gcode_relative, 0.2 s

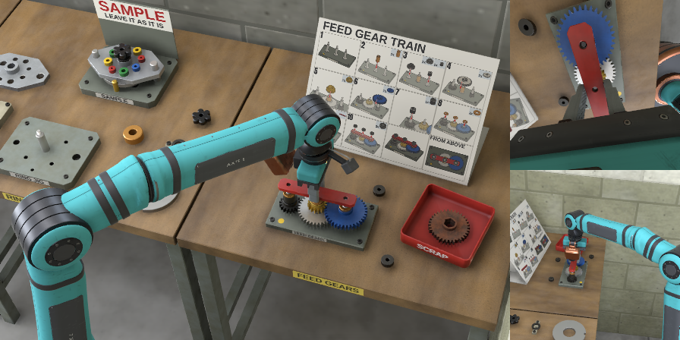R 559 -410 98, 0 0 -100, -100 -1 0, 30. Camera -524 -809 1565, 57 29 -77, 36 -93 -8

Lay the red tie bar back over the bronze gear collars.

G91 G1 X-0.4 Y0.0 Z-3.8 A0.0 B0.0 C0.0 S19.8
